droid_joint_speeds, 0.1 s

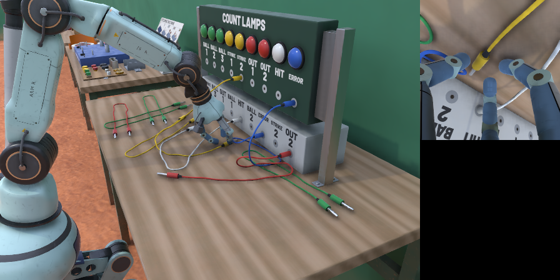R joints 13 0 110 21 35 -133, 516 -69 28, 41 7 -91, -26 96 -4, 31, tips 0 -35 147, 16 12 150, -14 8 147. Torso joints 18. Base. Camera 113 -923 473, 35 83 -43, 91 -41 -3

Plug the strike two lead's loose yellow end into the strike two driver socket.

[0.00, -0.03, 0.02, -0.01, 0.01, 0.01, 0.80, 0.000, 0.000, 0.000, -0.002, -0.017, -0.015, 0.000, 0.000, 0.000, 0.000, 0.000, 0.000, 0.00]
